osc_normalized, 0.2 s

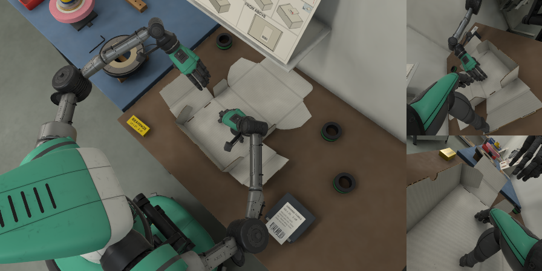R 561 30 15, 2 2 -100, 6 100 2, 96, tips 15 -9 123, 21 106 124, 4 106 125, -13 107 122, -28 104 102. L 568 234 164, 15 -1 -99, 2 100 0, 96, tips 15 13 123, 21 -105 124, 4 -106 125, -13 -107 122, -28 -105 102. Base. Camera 235 -327 1183, 19 33 -92, 71 -70 -11

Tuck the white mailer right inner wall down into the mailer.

[0.000, 0.000, 0.000, 0.000, 0.000, 0.000, -1.00, 0.000, 0.000, 0.000, 0.000, 0.000, 0.000, 0.000, 0.000, 0.000, 0.000, 0.000, 0.000, 0.000, 0.000, 0.000, 0.025, -0.027, -0.029, 0.000, 0.000, 0.000, -0.93, 0.000, -0.030, 0.008, 0.000, 0.063, 0.007, 0.000, 0.033, 0.000, 0.000, 0.031, 0.000, 0.005, 0.021, 0.015, 0.000, 0.000, 0.000]
